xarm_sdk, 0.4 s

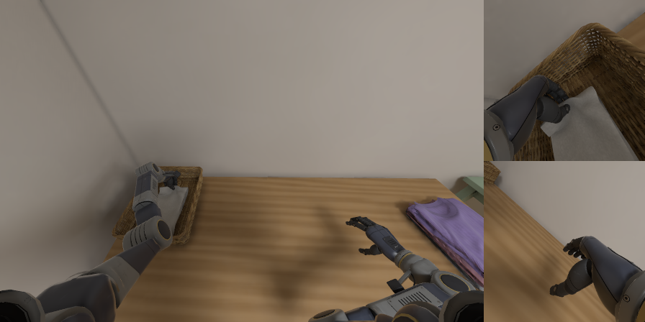R 378 -431 923, 45 13 -88, 85 23 47, 83, tips 15 -3 124, 21 96 125, 4 96 125, -13 96 121, -27 95 107. L 665 367 855, -10 0 -100, -100 -1 10, 4, tips 15 -43 122, 20 -62 126, 3 -62 125, -13 -58 122, -28 -57 109. Base. Head 0 42. Camera 117 0 1542, 74 0 -67, 0 -100 0
right.set_servo_cartesian([378.3, -431.3, 922.9, 152.0, -0.1, 105.4])
right.set_gripper_position(738)
right.move_thumb(15.0, -2.5, 124.4)
right.move_index(21.2, 96.0, 125.5)
right.move_middle(3.6, 95.8, 125.4)
right.move_ring(-12.8, 96.3, 121.5)
right.move_little(-27.1, 95.3, 106.8)
left.set_servo_cartesian([664.8, 367.3, 855.1, 174.3, 0.1, -89.3])
left.set_gripper_position(35)
left.move_thumb(14.7, -42.8, 122.1)
left.move_index(20.2, -61.8, 125.8)
left.move_middle(3.3, -61.6, 125.4)
left.move_ring(-12.9, -57.6, 122.3)
left.move_little(-27.9, -56.9, 109.5)
base.move(0.0, 0.0, 0.0)
head.move(0.1, 42.0)

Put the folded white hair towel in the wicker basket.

right.set_servo_cartesian([378.2, -431.3, 922.9, 152.0, -0.1, 105.4])
right.set_gripper_position(735)
right.move_middle(3.6, 96.0, 125.4)
right.move_ring(-12.8, 96.5, 121.5)
right.move_little(-27.4, 97.0, 106.6)
left.set_servo_cartesian([673.4, 366.4, 842.1, 174.2, 0.1, -89.3])
left.set_gripper_position(0)
left.move_thumb(19.6, -71.4, 107.0)
left.move_index(20.2, -40.0, 116.9)
left.move_middle(4.3, -50.3, 120.5)
left.move_ring(-12.7, -54.9, 121.3)
left.move_little(-27.8, -56.8, 109.5)
base.move(-0.1, 0.0, 0.0)
head.move(0.1, 42.1)
